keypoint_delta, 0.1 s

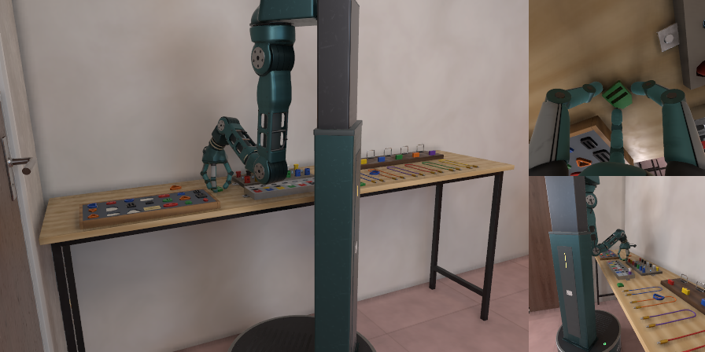R -193 411 1546, 0 100 0, 84 0 -54, 50, tips 0 -33 153, 29 17 152, -29 17 152. Base. Camera 426, -1 24 97, 100 3 0

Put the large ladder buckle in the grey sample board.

R500501500509500494492500505t500506500i496498500m504498500 B500500500
